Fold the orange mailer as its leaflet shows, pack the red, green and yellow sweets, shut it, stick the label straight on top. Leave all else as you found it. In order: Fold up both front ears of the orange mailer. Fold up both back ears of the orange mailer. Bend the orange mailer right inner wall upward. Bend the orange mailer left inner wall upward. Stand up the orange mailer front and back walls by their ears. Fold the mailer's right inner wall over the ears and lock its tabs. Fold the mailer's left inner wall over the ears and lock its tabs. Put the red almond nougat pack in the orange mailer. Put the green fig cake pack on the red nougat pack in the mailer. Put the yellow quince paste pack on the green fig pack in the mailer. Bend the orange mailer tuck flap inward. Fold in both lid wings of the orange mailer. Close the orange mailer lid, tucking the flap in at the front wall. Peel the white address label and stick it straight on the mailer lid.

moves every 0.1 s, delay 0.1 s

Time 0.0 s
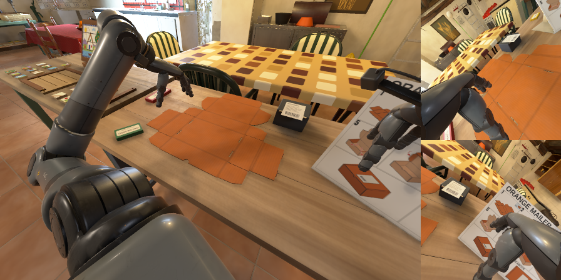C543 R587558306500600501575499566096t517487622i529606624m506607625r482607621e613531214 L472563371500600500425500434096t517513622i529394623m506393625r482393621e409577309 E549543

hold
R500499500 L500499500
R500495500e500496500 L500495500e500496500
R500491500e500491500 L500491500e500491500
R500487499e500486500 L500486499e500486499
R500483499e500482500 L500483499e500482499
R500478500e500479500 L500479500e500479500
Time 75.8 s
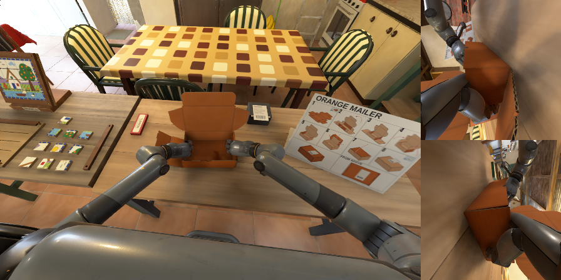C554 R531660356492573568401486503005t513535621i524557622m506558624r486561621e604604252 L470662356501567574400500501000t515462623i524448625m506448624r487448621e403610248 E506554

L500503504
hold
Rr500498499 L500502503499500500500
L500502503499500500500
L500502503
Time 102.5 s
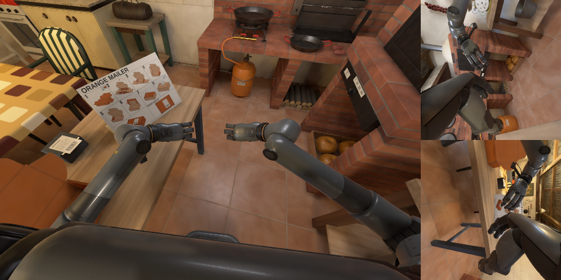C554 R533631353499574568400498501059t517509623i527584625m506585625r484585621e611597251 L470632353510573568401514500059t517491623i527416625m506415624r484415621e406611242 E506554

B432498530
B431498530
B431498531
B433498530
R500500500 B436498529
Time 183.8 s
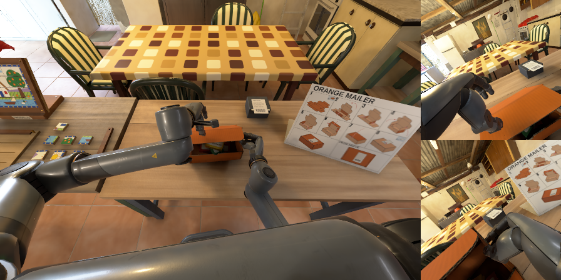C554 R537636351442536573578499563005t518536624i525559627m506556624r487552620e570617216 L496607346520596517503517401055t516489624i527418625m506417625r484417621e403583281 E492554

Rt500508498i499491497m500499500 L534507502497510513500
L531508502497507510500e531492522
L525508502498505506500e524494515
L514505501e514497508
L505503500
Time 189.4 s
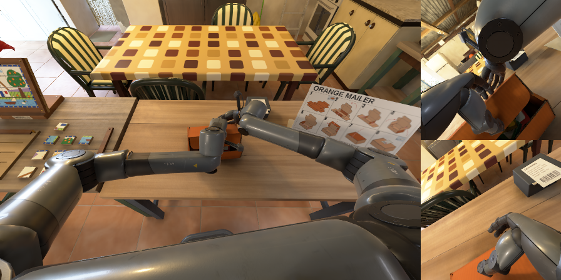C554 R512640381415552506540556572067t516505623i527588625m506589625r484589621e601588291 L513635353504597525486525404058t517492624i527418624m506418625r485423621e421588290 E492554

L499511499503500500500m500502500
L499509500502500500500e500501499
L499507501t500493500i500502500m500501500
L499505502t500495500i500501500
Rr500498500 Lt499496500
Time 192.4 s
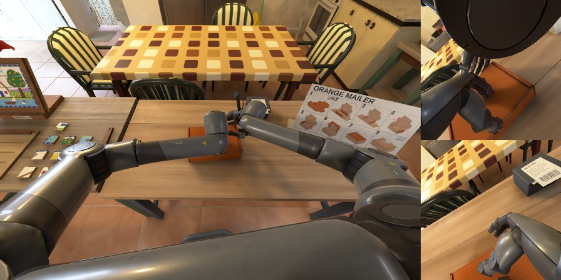C554 R512640381415552506540557572067t516505623i527588625m506589625r484589621e601588290 L513644350498599484486484402056t516489624i527417625m506417624r484417621e428586294 E492554

hold
hold
R501501503 L499502499498500501500
R503496506 L497496499i500497501
R509486509 L493485499m500500501
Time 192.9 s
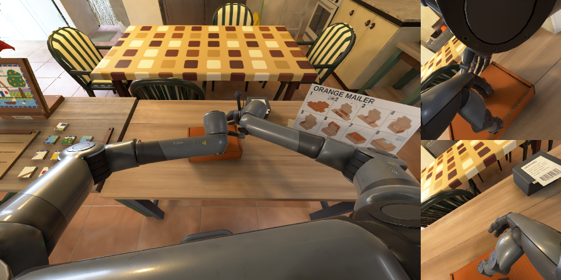C554 R513640382414551505540558571067t516505623i527588625m506589625r484589621e600588291 L512643349497599483485483403057t516489624i527415625m506416625r484417621e427585294 E492554

R515476510t500503500i500498500m500497500r500497500 L487475499i500501500m500501500
R524471505500500499500t500509500i499492500m500492500r501491500 L476473495i500503500m500502500
R530471501502499498500t500512500i499489500m500488500r501488500 L468475493t500499500i500500499m500503500r500503500
R530477500505498495500t500512500i499489500m500488500r501488500 L465481493500503500500t500493500i500505500m500508500r501508500e466487490
R526487501507498491500t500510500i499490500m500493500r500495500 L466486497499506501500t500490500i499510500m500512500r501512500
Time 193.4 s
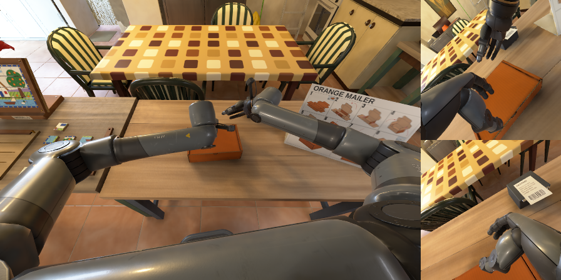C554 R526627384416554507541555573045t516516624i526578625m506577625r485577621e609578289 L499631347497599484484483403053t516488624i527417625m506420625r485421621e414580291 E492554

R523493503510498488500t501503500i500498500m500499500r500495500 L472492504499510502500t500490500i499512500m500512500r501512500
R521497503512497487500t500498500i500498500m500498500r500498500e509491493 L480498510499514502500t500489500i499512500m500512500r501512500
R519499503512497486500t500502500i500498500m500497500r500497500 L486502514500517503500t500489500i499513500m500513500r501512500
R520500503512497486500t500506499i500494499m500497499 L488504515500518503500t500488500i499513500m500506500r500505500
R519500502512497486500t500502500i500498500m500498500 L488504515499519503500t500495499i499506499m500505499r500505500
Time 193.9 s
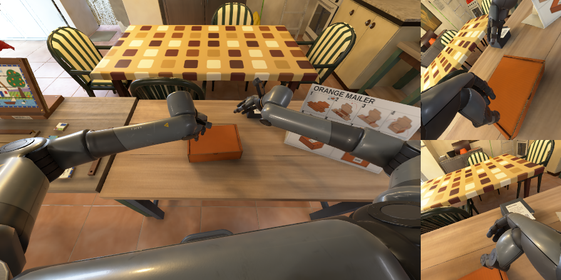C554 R538625386432571516548527584034t517521623i526571625m506572625r485572621e613574285 L488630352488598484459481411017t516471624i525437625m506438625r486438621e406574289 E492554

R519499502512497486500t500502500i500498500 L488504515499519503500r500502500
R519499503512497486500t501507499i500496499m500497500 L488504515500518503500t501495498i500503499m500504499
R519500503512497486500t500500501i500501500m500499500 L488504514500518503500t500498500i500501500m500501500
R519501503512497486500t500498500 L489503514500519503500t500497499
R518501502512497486500m500501500 L489504515500519503500t501492498i500503499m500502499
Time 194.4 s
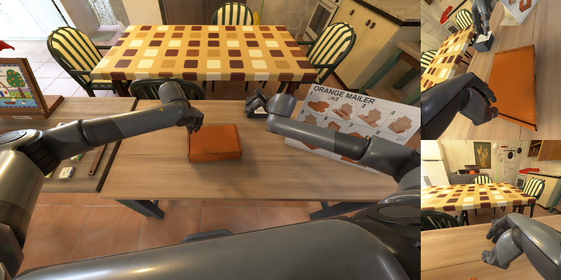C554 R549625388452582530545494589030t517524624i526570625m506570625r485572621e616575280 L481631360478597489432476431009t517466623i525440624m506441624r486440621e406570291 E492554

R517501502513497487500 L489504515500519503500t501500500i500499500m500499500
R517502502513497487500 L490504515500519503500t500496499i500502499m500501499
R517504502512497486500e502506491 L491505515500519503500t501493498i500504499m500502500
R516504502512497486500 L494506513499518503500t501491497m500503499
R515506503512497486500 L499507510499516502500
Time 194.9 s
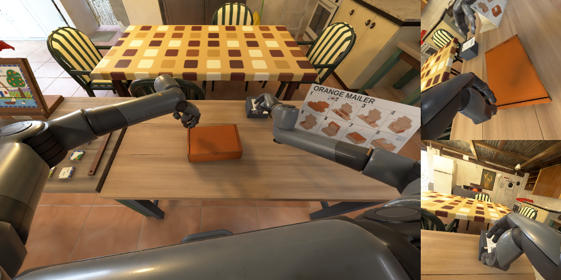C554 R559626390472583548535463586033t517522623i526571625m506571625r485572621e617578274 L476634368470595497414471459000t518457621i524444623m506443623r486440621e411568295 E492554

R514509503512497486500 L503506507500514502500t499508503i500496502m500498501
R512511503513497486500 L504504504501510502500i500497502m500497502
R511513504513497486500 L504502501500505501500t499508503
R510518506513496486500e490519496 L502501500500502500500
R510523507512497486500e488518500 L500500500
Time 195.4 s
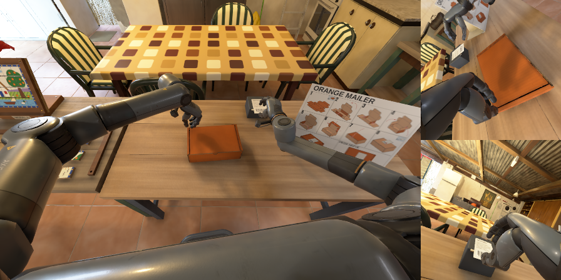C554 R567633393490575565516437576033t517522623i526571625m506571625r485572621e613588270 L477636371468595502409469473007t517465624i525441625m506441625r486440621e416568297 E492554

R509525507511497487500
R508523507510497489500
R505517505507498492500
R503510502504498495500
hold
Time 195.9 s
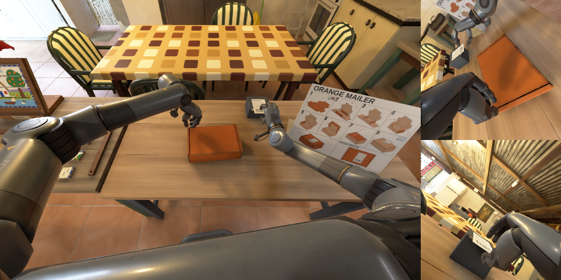C554 R571644396500565576501424565033t517522623i526571625m506571625r485572621e608594273 L477636371468595502409469473008t517465624i525441625m506441625r486440621e415568297 E492554

R500500500
R499500500500500500500
hold
R500500501
R500501503
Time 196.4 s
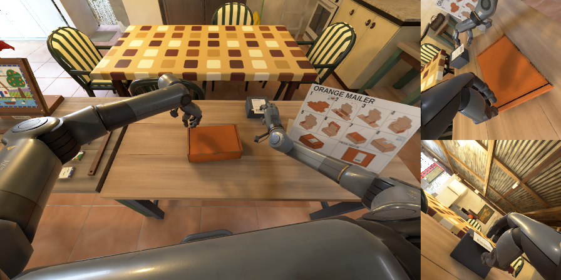C554 R571644396500565576500424565033t517522623i526571625m506571625r485572621e608594273 L477636371468595502409469473008t517465624i525441625m506441625r486440621e415568297 E492554

R500503507
R499505512500501500500
R499506516
R499505517
R500503516t500503500i500497500m500497500r500497500
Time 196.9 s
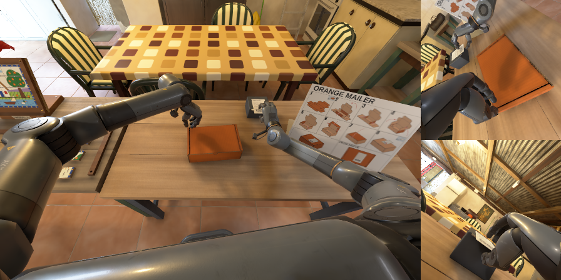C554 R571646403501565576501424565033t517522623i526571625m506571625r485572621e604595279 L477636371468595502409469473008t517465624i525441625m506441625r486440621e416568297 E492554

R500502511t500505500i500495500m500495500r500495500
R500500506i500495500m500495500r500495500
Rt500504500i500495500m500495500r500495500
R500498499t500503500i500495500m500495500r500495500
R500498498t500503500i500495500m500495500r500495500
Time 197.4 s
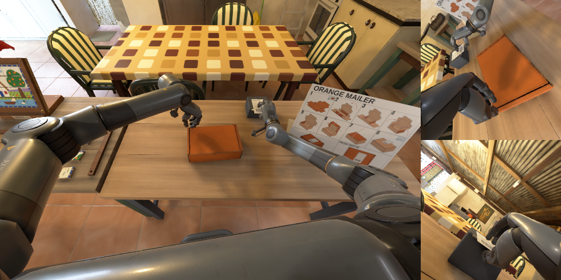C554 R571646406501565576501424565020t517528623i525564625m506564625r486565621e602595281 L477636371468595502409469473008t517465624i525441625m506441625r486440621e415568297 E492554

R501499498t500503500i499495500m500495500r500495500
R500499497t500504500i499495500m500495500r500495500
R500498497t500504500i499494500m500495500r500495500
R500498498t500504500i499494500m500495500r500495500
R500499498t500504500i499494500m500495500r500495500
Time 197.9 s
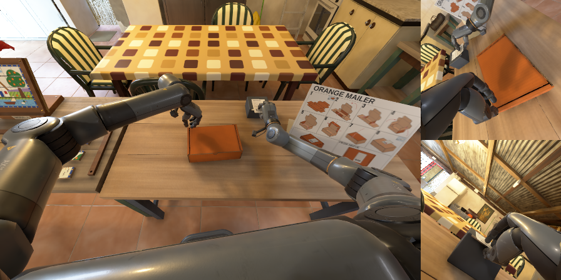C554 R571646405501565576501424565007t517533623i524556625m506556625r487557621e603595280 L477636371468595502409469473008t517465624i525441625m506441625r486440621e415568297 E492554

R500500498t500504501i500495500m500495500r500495500
R500500498t500504500i500498499m500499499
R500498499t500506500
R500497501499500500500t500507499r500499500
R500492503498500500500t500502499i500497499
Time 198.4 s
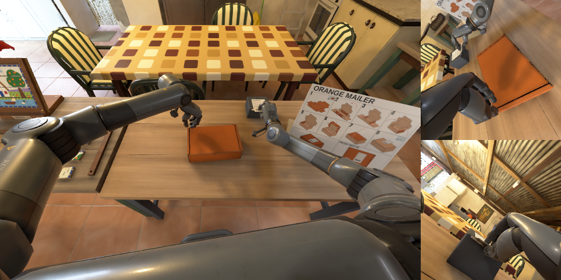C554 R571645404501565576501424565001t517537624i524554625m506555624r487553621e603595280 L477636371468595502409469473008t517465624i525441625m506441625r486440621e416568297 E492554

R500487505497500500500t501506497i499494498m500497499r500498499
R500483507496500500500t501511496i499491497m500496499r500496498
R500479508496500500500t502515495i499491497m500496499r500497499
R500476509497500500500
R499474509497500500500m500496498
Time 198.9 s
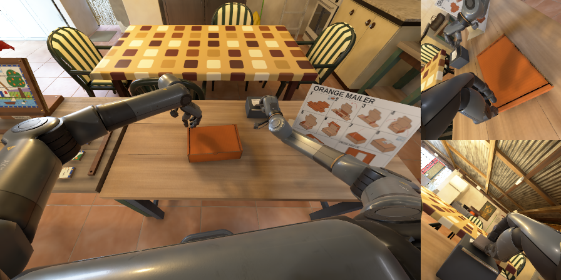C554 R571635408501570571501429570000t517540623i524552625m506553624r487550620e605593280 L477636371468595502409469473008t517465624i525441625m506441625r486440621e416568297 E492554

R497472505t502514495r500499500e507488503
R493473499e509487502
R483479489i499491496
R472487479500499500500
R463493472500498500500
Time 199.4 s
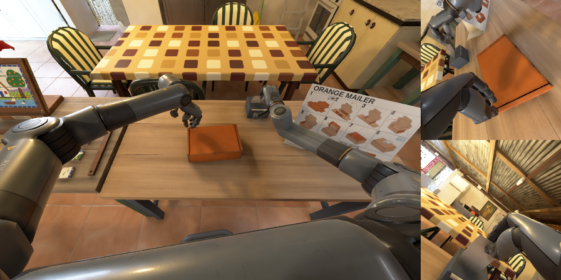C554 R564623405500572570500430572000t517540623i524551624m506553624r487549620e609588279 L477636371468595502409469473008t517465624i525441625m506441625r486440621e415568297 E492554

R458497467500498500500e502503493
R456499465500498500500e500505494
R457498466500498500500e497508495
R456498466500498500500e494511496
R456498465500498500500e491513497
